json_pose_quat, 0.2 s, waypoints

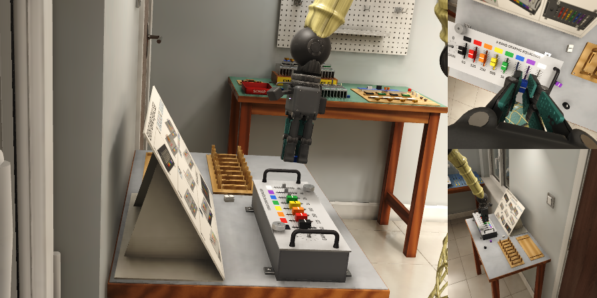R 559 -464 149, 16 2 -99, -77 -62 -14, 13. Camera 1751 52 517, -83 -48 -28, -52 85 7
{"arm": {"position": [0.559, -0.464, 0.149], "rotation": [0.045, -0.897, 0.434, -0.065], "gripper": 0.013}}

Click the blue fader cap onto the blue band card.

{"arm": {"position": [0.582, -0.455, 0.122], "rotation": [0.050, -0.888, 0.451, -0.075], "gripper": 0.000}}
